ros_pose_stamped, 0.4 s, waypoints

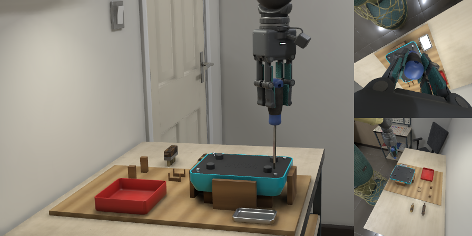R 507 115 1119, 1 0 -100, 74 67 1, 31. Base. Camera 394 1362 1339, 25 -95 -20, -97 -25 -4
pose: {position: {x: 0.5070, y: 0.1146, z: 1.1185}, orientation: {x: 0.403, y: 0.915, z: 0.002, w: 0.004}}
gripper: {position: 0.0306}
base: {forward: 0.0000, left: 0.0000, turn_left: 0.000}

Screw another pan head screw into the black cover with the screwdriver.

pose: {position: {x: 0.5070, y: 0.1146, z: 1.1205}, orientation: {x: -0.068, y: 0.998, z: 0.002, w: 0.002}}
gripper: {position: 0.0000}
base: {forward: 0.0006, left: 0.0002, turn_left: 0.000}
